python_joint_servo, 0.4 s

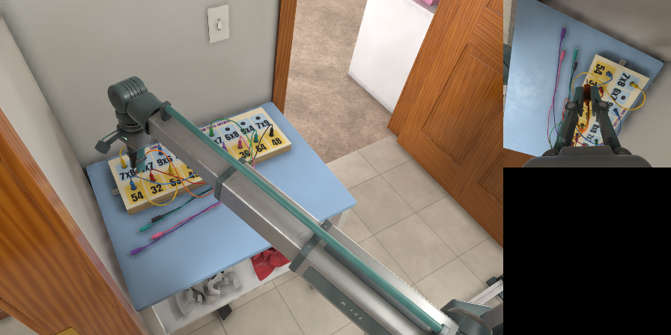R joints 28 99 195 196 9 -100 88, 804 -367 216, 6 14 -99, 91 -42 0, 11. Torso joints 574. Base. Camera 378 222 1030, 11 -62 -78, -98 -20 2
arm.servo_j([0.494, 1.732, 0.195, 0.196, 0.155, -1.740, 1.530])
arm.gripper.move(0.011)
torso.move(0.574)
base.move(0.000, 0.000, 0.000)

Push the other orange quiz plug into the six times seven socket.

arm.servo_j([0.473, 1.721, 0.231, 0.232, -0.151, -1.681, 1.331])
arm.gripper.move(0.000)
